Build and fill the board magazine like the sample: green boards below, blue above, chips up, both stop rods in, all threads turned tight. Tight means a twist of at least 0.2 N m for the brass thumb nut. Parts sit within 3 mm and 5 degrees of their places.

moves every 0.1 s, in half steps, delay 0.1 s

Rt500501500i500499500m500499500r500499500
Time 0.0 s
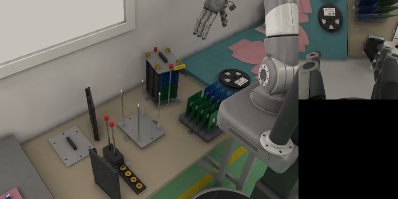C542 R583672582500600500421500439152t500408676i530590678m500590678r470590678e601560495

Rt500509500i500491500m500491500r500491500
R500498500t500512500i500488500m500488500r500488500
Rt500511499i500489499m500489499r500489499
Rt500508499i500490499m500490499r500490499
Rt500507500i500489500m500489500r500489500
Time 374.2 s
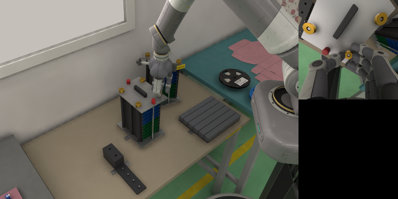C542 R515702492501600503535497593019t500479675i530515676m500522678r470515677e542556435

R501500503500608500500
R501500503500608500500
R502500501500610500500
R503500502500610500500
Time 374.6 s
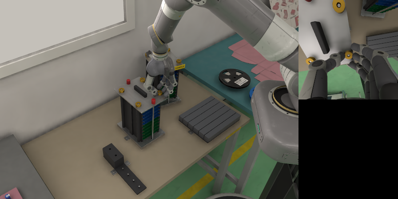C542 R515702493502600501593497536019t500479675i530515676m500522678r470515677e535562426

R503500502500608500500
R503500502498608499500
R504500500498610499500
R503502499498610499500t500508498
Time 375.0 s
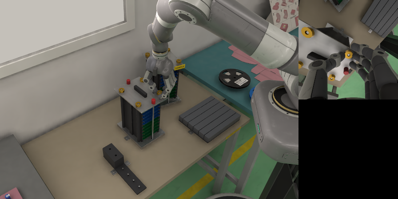C542 R515701493502600499589498455018t500479675i530515676m500521678r470515677e529571418

R503504499500608500500i500499500
R504506498500608500500t500503500i500501501m500493498r500502501
R507506500498610499500t500500501i500503501m500495499r500503501
R505508499498602499500i500502500m500497499r500502500
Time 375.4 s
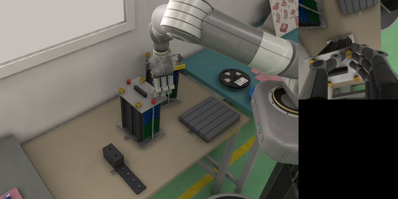C542 R515701493500600498526498404015t500481675i530515677m500520677r470515677e524580411

R504508498498562499500t500501500i500500499m500499500r500499500
R504508498498520499500t500500499m500501500r500499499
Rt500499499i500501500m500502500r500501500
R506508497498500499500t500497499i500503500m500504500r500503500
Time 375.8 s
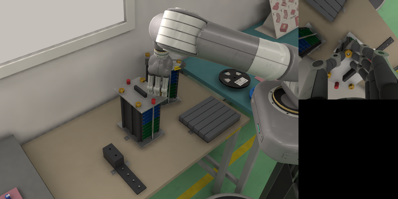C542 R515701493498600498478497403017t500480675i530516676m500520678r470516677e522586407

R505506496t500496500i500505500m500504500r500505500
Rt500492500i500508501m500508500r500508500
Rt500492501i500508501m500505500r500508501
Rt500493501i500506501m500502500r500506501
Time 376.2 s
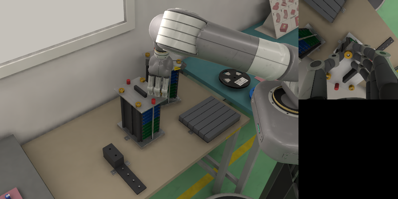C542 R515701493499600497477497403027t500475675i530521676m500526678r470521677e522586407

Rt500497501
Rt500500501i500502501
Rt500501500r500501500
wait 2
R500486500e500500496
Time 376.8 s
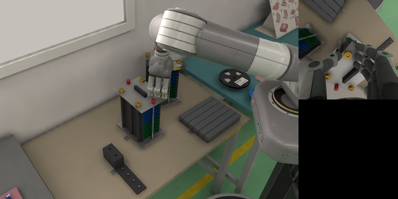C542 R516701493499600497478497403034t500470676i530528678m500528678r470527678e522586408

R500472500500498500500e500502484
R500468500500486500500e500502484
R500472500500470500500e505490496
R496478502500442500500
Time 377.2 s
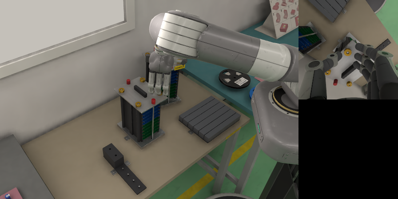C542 R516696493499600497485497401034t500470676i530528678m500528678r470527678e522586405

R496482507500416500500
R493482508500400500500
R492482509500394500500
R488484512500392500500
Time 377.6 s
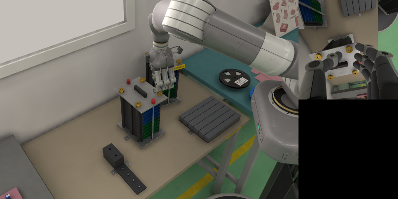C542 R514692494501600497549497413034t500470676i530528678m500528678r470527678e525577409

R489486515500392500500
R489486515500392500500
R487488514500394500500e531452541
R487490514500394500500e534456545
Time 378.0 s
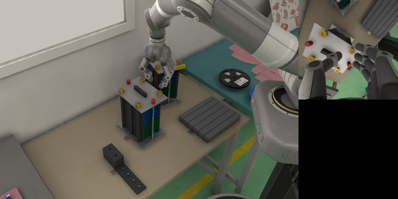C542 R512689497503600499598497478034t500470676i530528678m500528678r470527678e531567417

R486490515502392501500
R486492515500392500500
R486494515500392500500
R487496518500392500500
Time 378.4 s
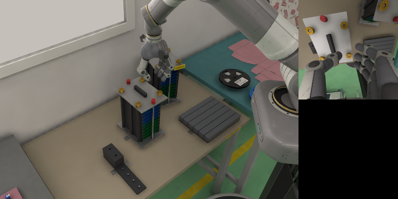C542 R509687501503600501582497558034t500470676i530528678m500528678r470527678e538558427

R487496518500392500500
R485498517499392502500
R485500517499390502500
R487502518500390500500
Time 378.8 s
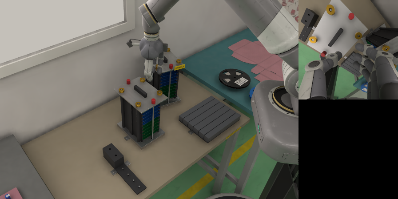C542 R506686504501600503511497599034t500470676i530528678m500528678r470527678e544554437

R487504518500392500500
R488506516499392502500
R485506517499390502500
R488508516500390500500
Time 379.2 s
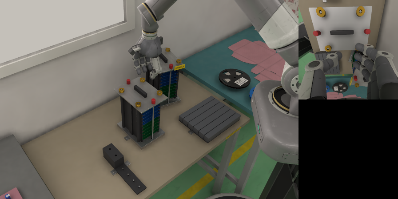C542 R503687508498600502433497574034t500470676i530528678m500528678r470527678e550553448

R489512515500392500500
R487512514500392500500
R486512515499392502500
R489514515499390502500
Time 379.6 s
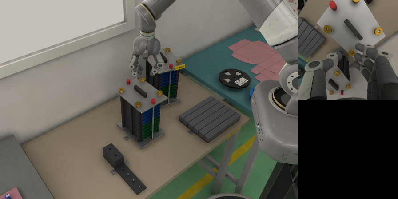C542 R500690512497600500400497499034t500470676i530528678m500528678r470527678e555556458

R490516513500390500500
R489516510500392500500
R490518508500392500500
R492518509499394502500
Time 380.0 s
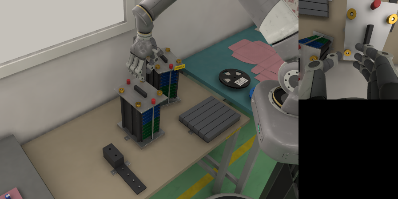C542 R497693514498600498434497425034t500470676i530528678m500528678r470527678e559561469

R493518508499398502500
R495518504500418500500
R496518502502442501500
R498522499502470501500
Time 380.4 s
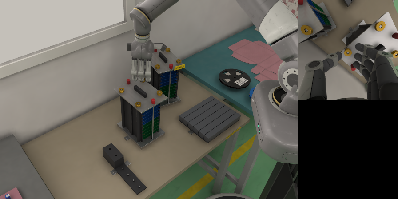C542 R496697516500600497497497400034t500470676i530528678m500528678r470527678e561566476

R501522498500492500500
R501516498
R500506500500500500500
R500500500
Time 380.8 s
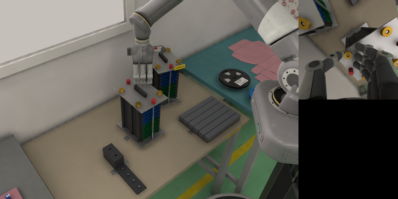C542 R496701516500600497506497400034t500470676i530528678m500528678r470527678e561569478

Rr500501501
Rt500503500i500497500m500498501r500498501
Rt500512500i500488500m500489500r500489500
Ri500488500m500489500r500488500
Rt500501500i500499500m500499500r500499500
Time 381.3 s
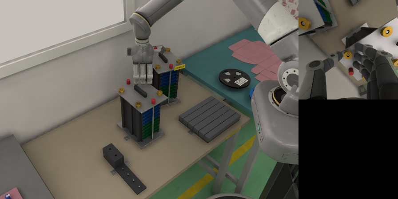C542 R496701516500600497506497400028t500473676i530524678m500525678r470524678e561569478

R501500498500506500500t500502498i500501499m500500499r500501499
R501502498500544500500t500506497i500500499m500498499r500500499
R501500498500586500500t500510496i500497498m500496498r500496498
R501500498500606500500
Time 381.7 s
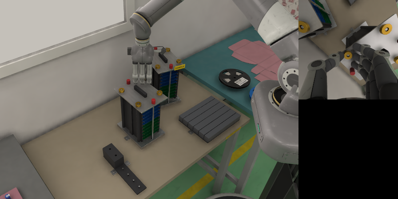C542 R496702516500600497491497400022t500477676i530520678m500522678r470520678e560569477

R499500497500612500500t500509497i500497499m500494498r500497499e474488466
R499498497500612500500
R498498496500612500500
R498498496500612500500r500499500
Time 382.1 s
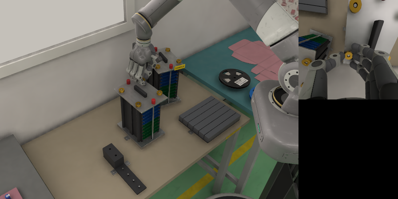C542 R497702516498600498421497439020t500479675i530516676m500522678r470516676e555566471

R498498496500612500500
R497500498500612500500
R497498498500612500500m500493498
R498498499502610501500
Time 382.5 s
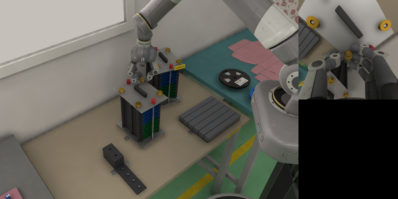C542 R497702516497600500402497521020t500479675i530516676m500522678r470515676e549566463

R497500501502610501500
R497498501500612500500
R497498501500612500500e460520453
R499500502500612500500i500499500
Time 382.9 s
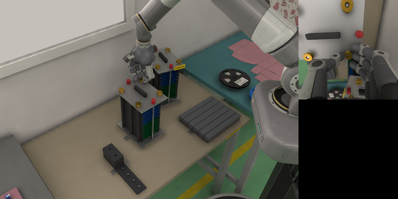C542 R496702515498600503451497587020t500479675i530516676m500522678r470515676e542567454

R499498502500610500500
R499498502500610500500
R501500503500612500500m500492498
R501500503500612500500
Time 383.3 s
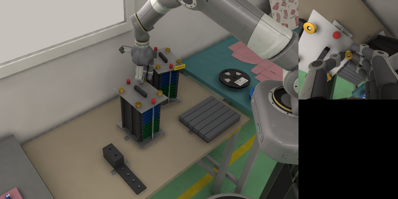C542 R496702515500600503534497594020t500479675i530515676m500522678r470515676e534573445

R502500501501610498500
R502500501501610498500r500499500
R503500502500610500500
R504500500500612500500
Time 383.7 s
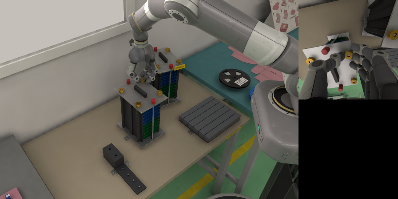C542 R496702516503600501593497536020t500479675i530515676m500522678r470515676e527580438

R504500500500612500500
R503500499498612499500
R503500499498612499500
R503500499500610500500
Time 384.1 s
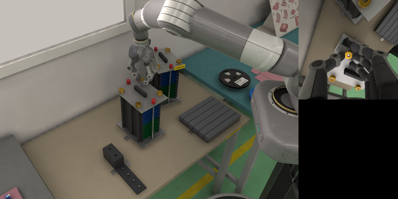C542 R496701516502600499588497452019t500479675i530515676m500522678r470514676e523588433

R504500498500610500500
R505502499498612499500m500491497
R504504498498608499500t500506498m500494498
R504506498500570500500t500501500m500499500
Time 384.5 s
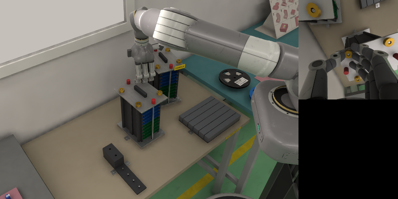C542 R496701516500600497522497403016t500480674i530515676m500520677r470514676e520596429

Rt500498501i500501500m500502501r500501500
Rt500497500i500502500m500504500r500502500
R505508499498500499500t500496500i500504500m500505500r500504500
Rt500495500i500505500m500505500r500505500
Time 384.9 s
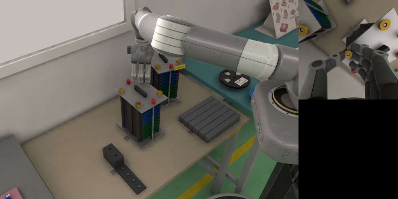C542 R496701516499600498491498400020t500479675i530516676m500522678r470515676e519599427

Rt500493501i500508501m500504500r500509501
Rt500492501i500508501r500509501
Rt500494501i500506501r500507501
Rt500498500i500504501r500504501
